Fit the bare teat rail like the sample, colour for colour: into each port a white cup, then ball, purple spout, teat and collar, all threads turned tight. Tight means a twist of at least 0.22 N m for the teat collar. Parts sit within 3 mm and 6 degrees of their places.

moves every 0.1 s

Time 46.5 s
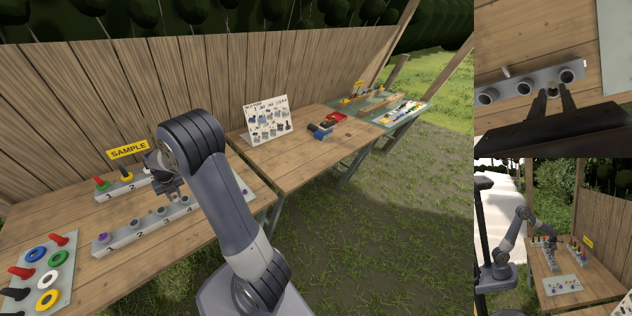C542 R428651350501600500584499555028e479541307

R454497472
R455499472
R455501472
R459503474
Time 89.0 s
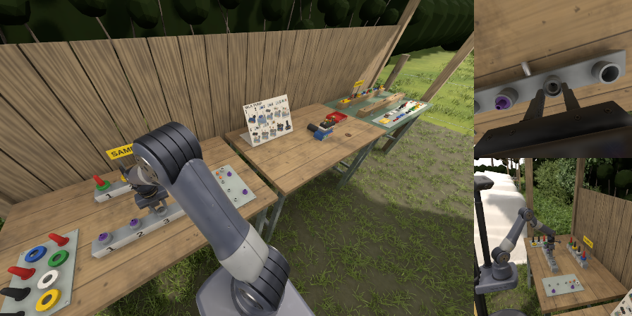C543 R415664342500600501584500554036e469551306

R504494503
R507492507
R513492511
R517492516
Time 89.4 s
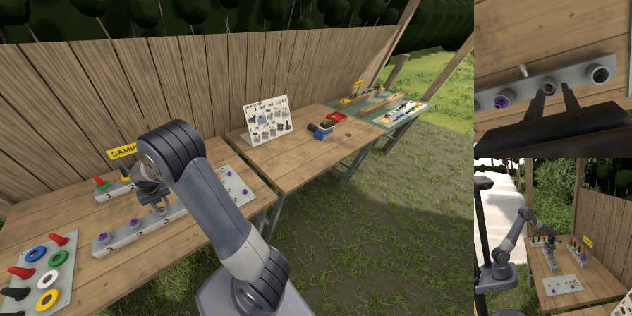C543 R418662345500600501584500554036e472550307

R522493521
R527495527
R532499531
R535502534
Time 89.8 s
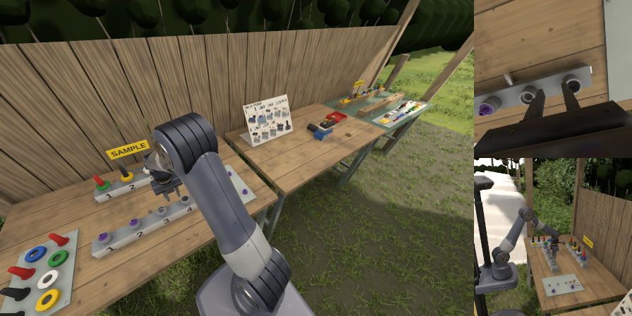C543 R429660357500600500584500554036e478548311

R536505535
R536507536500500500500
R536509536
R536510535
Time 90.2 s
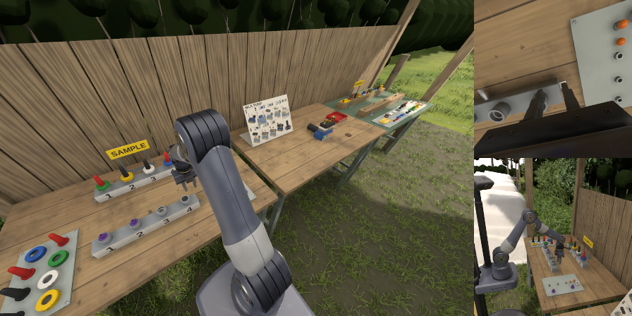C542 R444659373500600500584500554036e483546320

R535511535
R535511535
R535512534
R533512533
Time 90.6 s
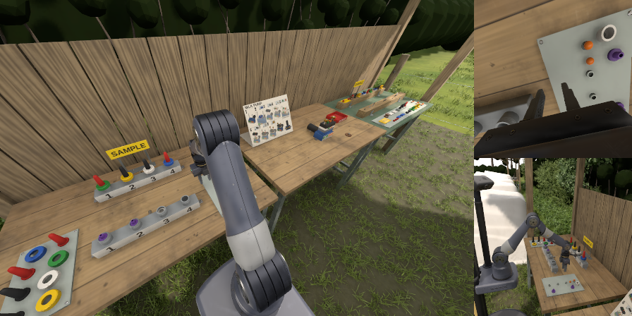C542 R459664388500600500584500554036e489551330

R531511530
R527508526
R522506521
R517504517
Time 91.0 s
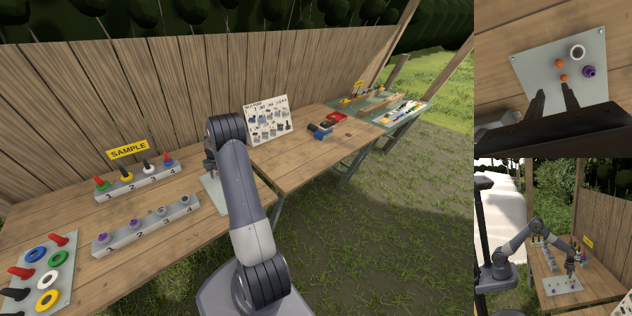C542 R471668400500600500584500554036e493556338

R513503512
R509501507
R505499504
R502499501
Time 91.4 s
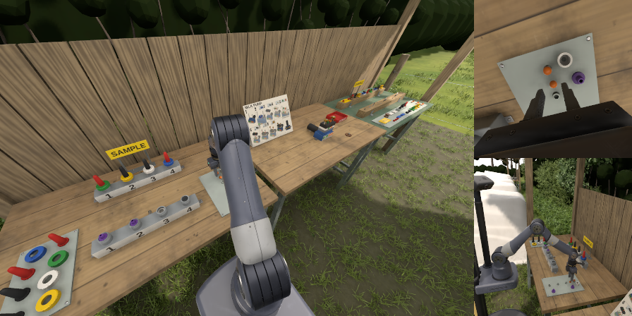C542 R475669405500600500584500554036e495558341

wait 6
R500500499
hold
hold
R500499499
hold
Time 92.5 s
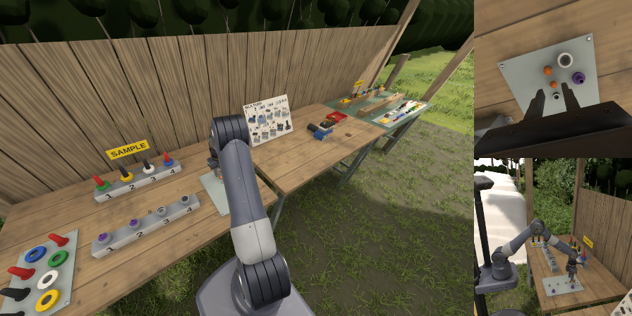C542 R474669404500600500584500554036e495558341

R501499499500500500492
R501501499
R501504499
R501508499
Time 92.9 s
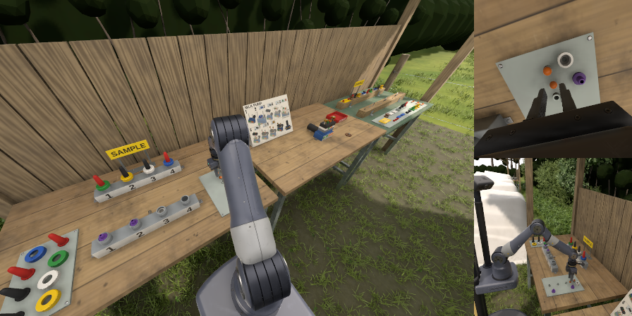C542 R475671404500600500584500554028e495559341

R501511499
R501513499
R501513499
R501509500
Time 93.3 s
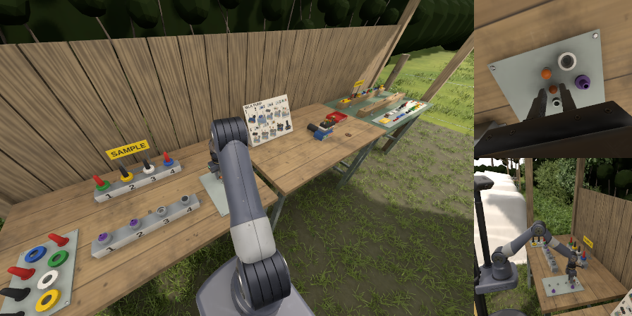C542 R475676404500600500584500554028e494562343

R501505500
R500502499
R500500499
hold
hold
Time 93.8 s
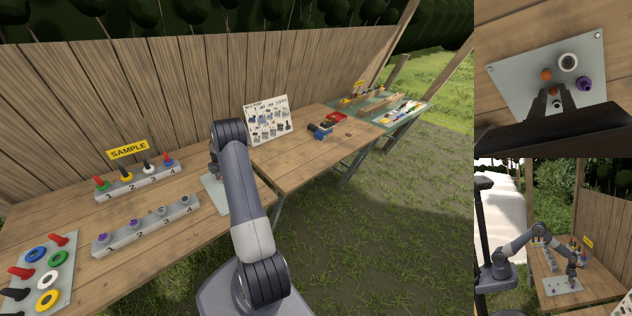C542 R475678404500600500584500554028e494562344

R501499499500500500484
hold
hold
hold
hold
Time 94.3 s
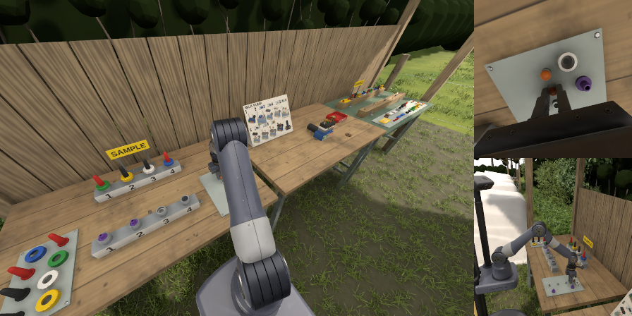C542 R475678404500600500584500554017e494562344

hold
R500500500500500500494
hold
R500498499
R501495499
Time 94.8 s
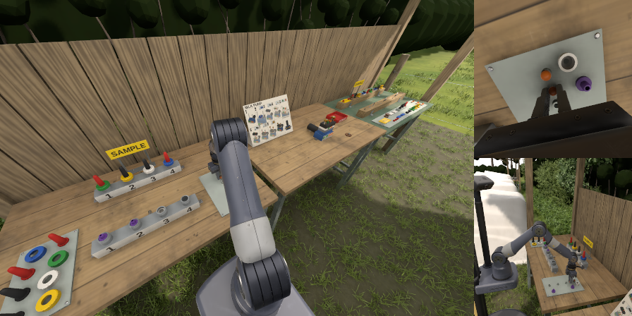C542 R475677404500600500584500554017e494562344

R499490497
R495485493
R489482487
R483481482
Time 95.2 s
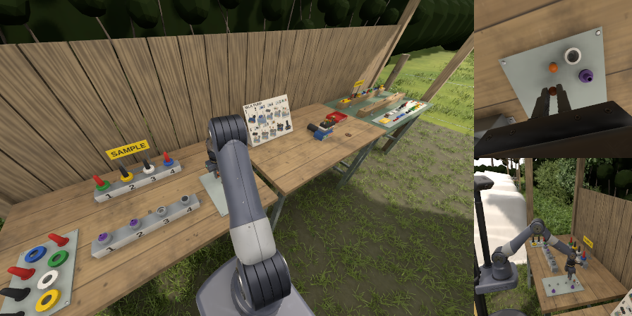C542 R471671400500600500584500554017e494558340

R476481475
R471481469
R467482465
R466483464
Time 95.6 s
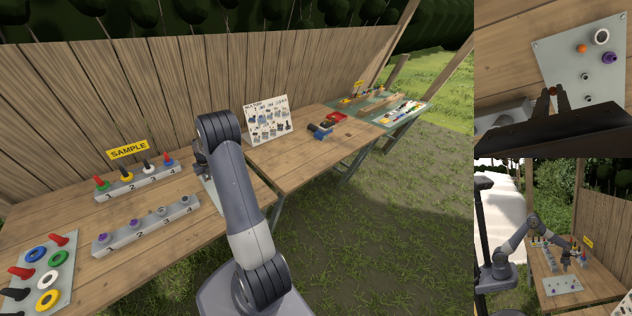C542 R458663387500600501584499554017e489551330

R465484463
R464486463
R464488463
R465490463
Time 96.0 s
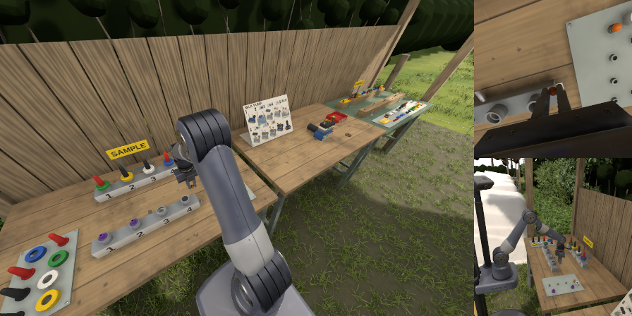C542 R442657371500600500584499554017e483546320

R465491462
R464492462
R464494463
R466497465
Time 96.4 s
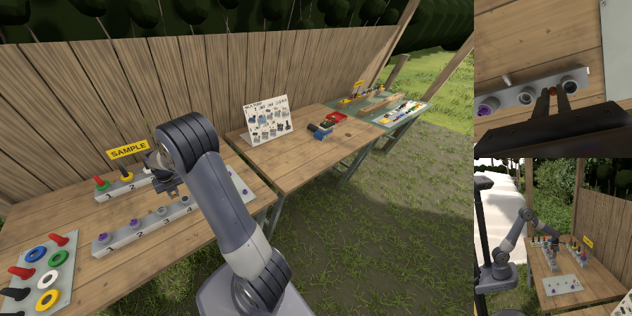C543 R426659354500600500584499554017e477548311

R470499469
R475502473
R481506480
R488510487
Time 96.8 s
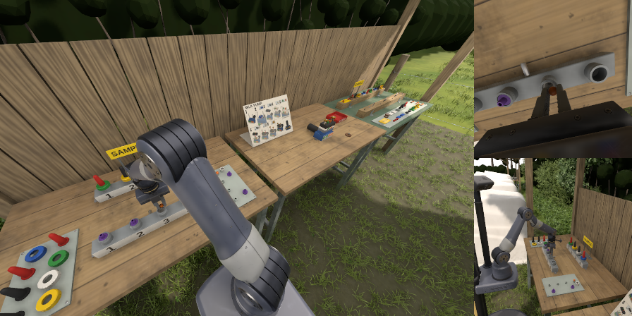C543 R416661344500600500584500554017e472549306

R494511492
R499509497
R501505500
hold
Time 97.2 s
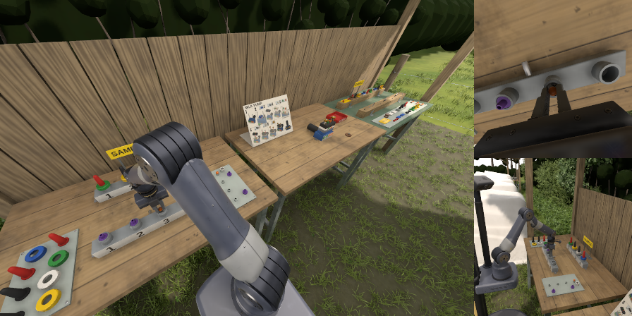C543 R415664342500600500584500554017e469551307

hold
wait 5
R501499500500500500510
hold
hold
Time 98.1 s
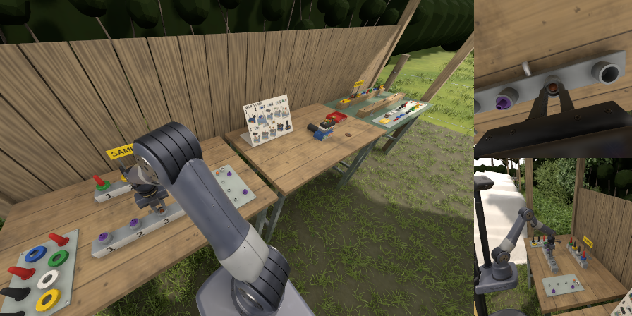C543 R415664342500600500584500554027e469551307

hold
R502498500
R502496501
R505495503
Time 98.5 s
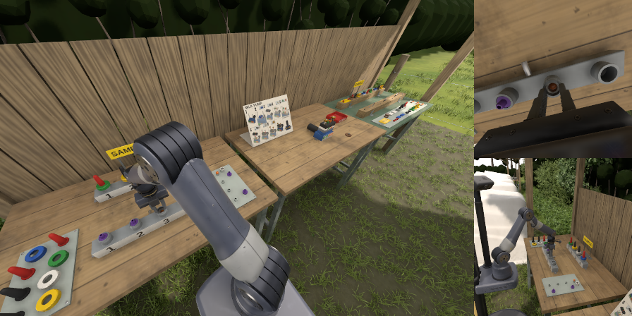C543 R415664343500600500584500554027e469551307

R508493506
R514492511
R519492517
R524493522
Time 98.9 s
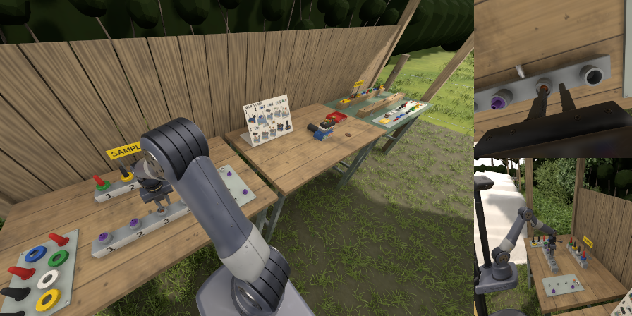C543 R420661347500600500584500554027e473549308

R529495526
R534498530
R538501534
R539503535
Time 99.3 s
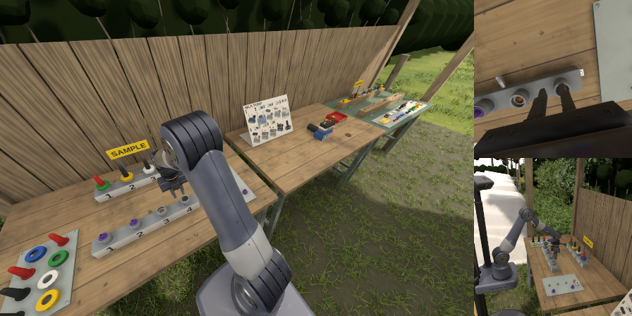C543 R434660361500600500584500554027e480548313

R539505535
R539507535500501500500
R538508534
R538509535
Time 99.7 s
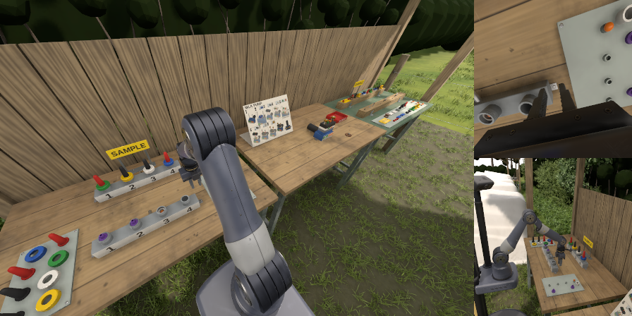C542 R451659376500600499584501554027e486546322

R538510535
R538510535
R538511534
R537511533
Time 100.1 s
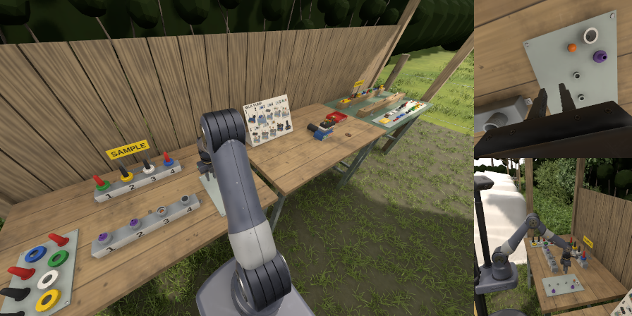C542 R467664392500600499584501554027e492551332

R536510533501501500500
R533509530
R529508526
R524506521
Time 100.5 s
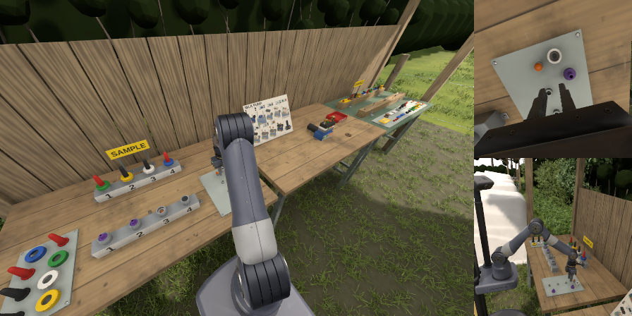C542 R481668406500600500585500553027e499557341

R519504516
R514502512
R509501507
R505500503
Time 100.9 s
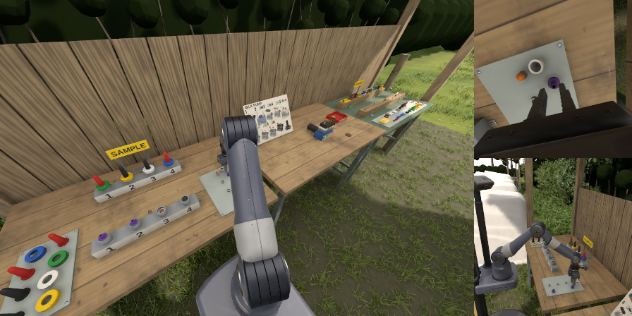C542 R487670411500600500585500553027e502561344

R502499501
hold
R500499499
hold
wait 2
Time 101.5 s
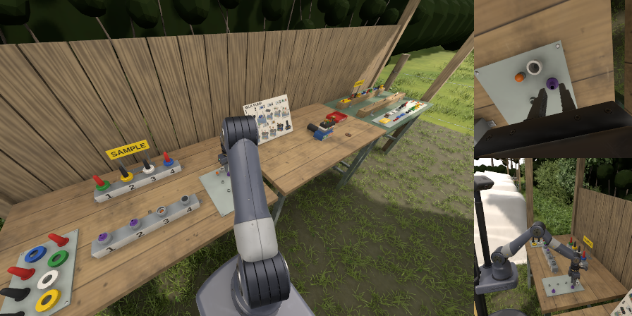C542 R488669412500600500585500553027e502561345

R499499498
hold
hold
hold
R500502499
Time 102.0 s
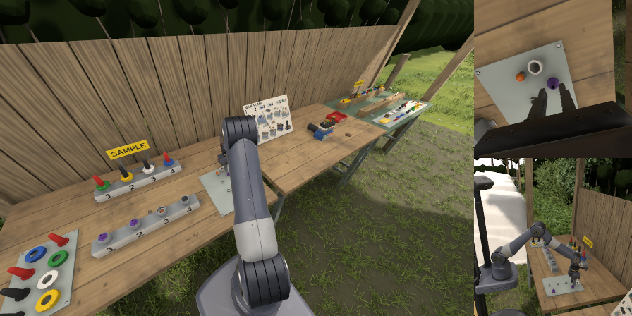C542 R488669412500600500585500553027e502561344

R500506499
R499511499
R499514499
R500511499
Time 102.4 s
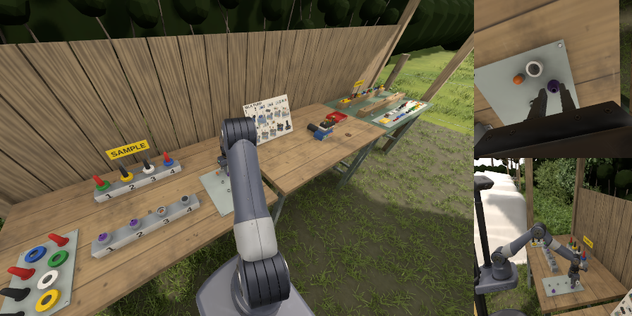C542 R487674412500600500585500553027e501563346

R501507499
R501503499
hold
hold
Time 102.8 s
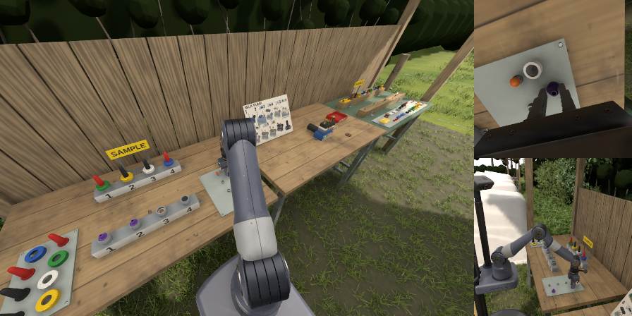C542 R487676411500600500585500553027e501564347

R500499499500500500482
hold
hold
hold
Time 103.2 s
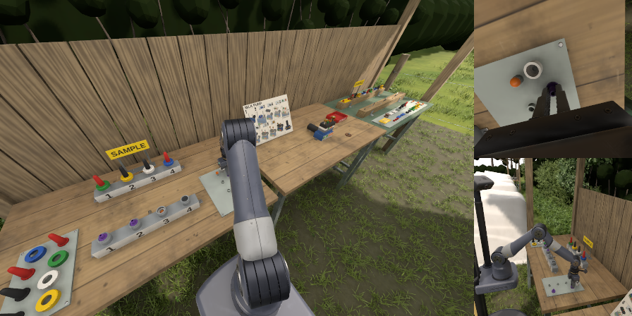C542 R487676411500600500585500553014e501564347

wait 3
R500497499
R500494499
R498492497
R494490493
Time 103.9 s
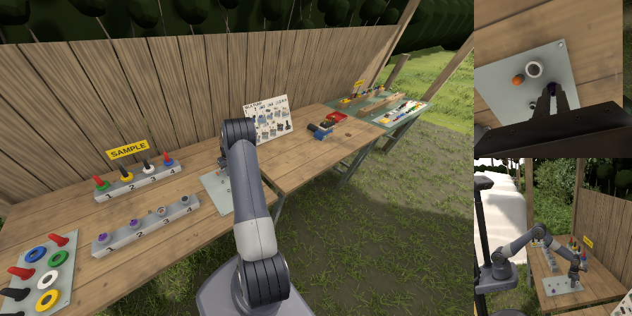C542 R487674411500600500585500553014e501563346

R489486489
R485482485500499500500
R479481479
R474480473
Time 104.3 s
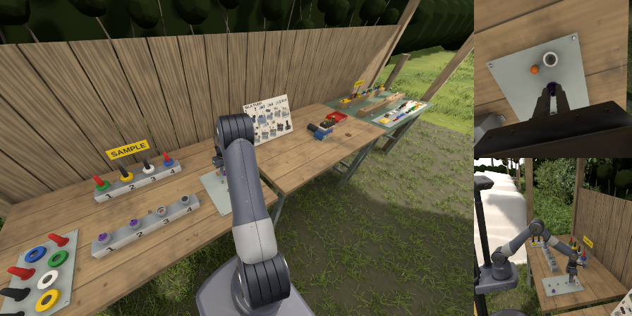C542 R480667405500600500584500554014e498557340

R468480468
R465482466
R463485464
R463487464
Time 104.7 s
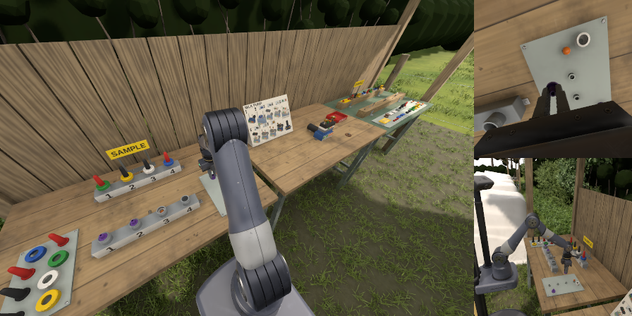C542 R465660390500600500584500554014e492549329

R462489463
R461491463
R461492463
R461494463
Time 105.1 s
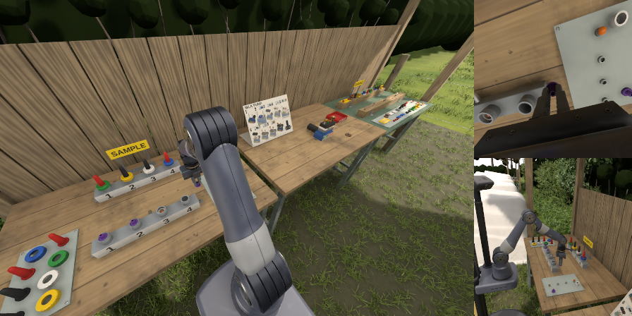C542 R448656374500600500584500554014e486544320

R461495463
R462496462
R463497463500499500500
R464498465
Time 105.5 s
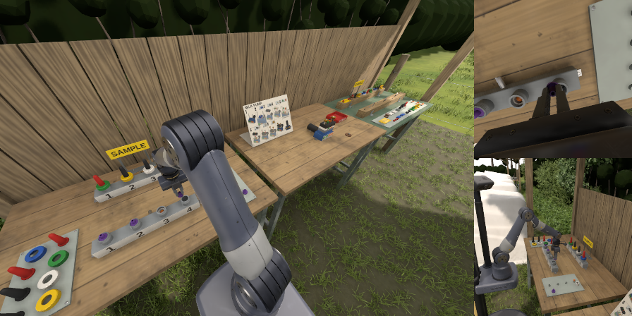C542 R430654357501600500584499554014e478543311

R468499470
R472500473
R479501479
R484501483
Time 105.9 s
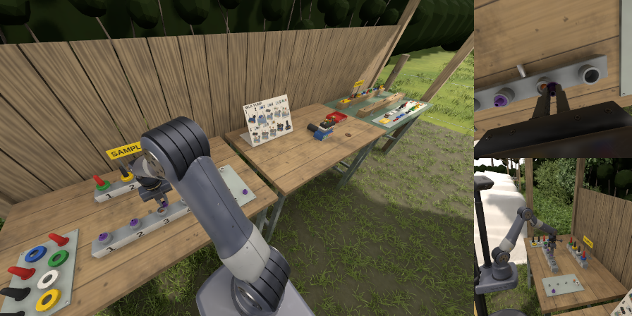C543 R418659345501600500584499554014e473549306

R490501489
R494501494
R498501498
R500500499
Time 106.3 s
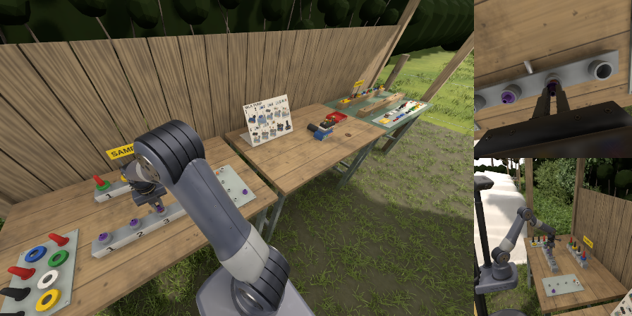C543 R415660342500600500584500554014e471549305

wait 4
R502499501
hold
hold
hold
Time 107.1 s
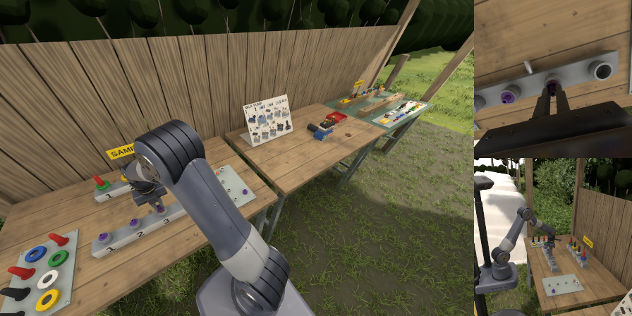C543 R415660342500600500584500554014e471549305

R501502500
R501505500
R502505500
R502504500
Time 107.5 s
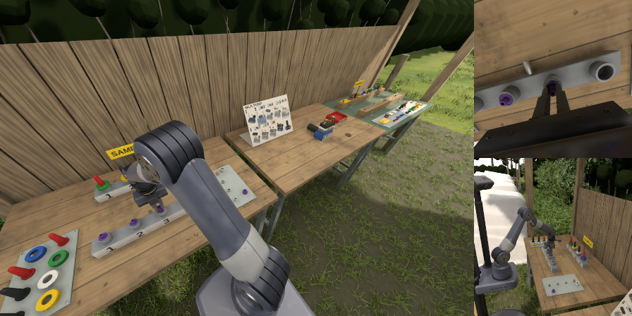C543 R415662342500600500584500554014e470550306

R501502500
R500501500
R500501499
R501500498
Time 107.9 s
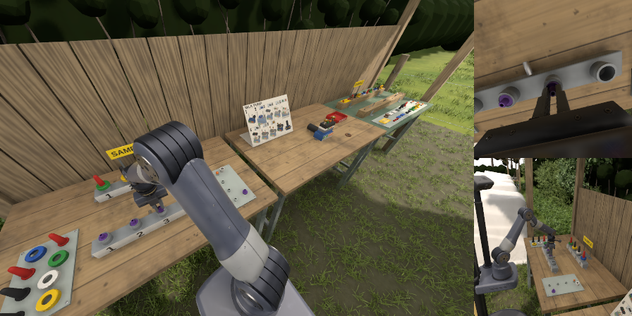C543 R415662342500600500584500554014e470550306

R502500499
R503500500
R502501500
R501501500
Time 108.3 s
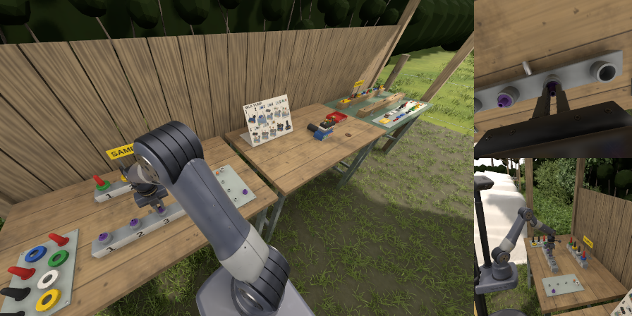C543 R415663342500600500584500554014e470550306

hold
hold
R501500500
R501502500
R501502500
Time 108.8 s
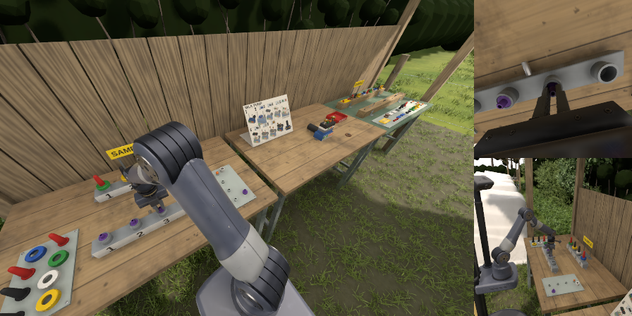C543 R415664342500600500584500554014e469551306

R501502500
hold
hold
hold
R501499499500500501525
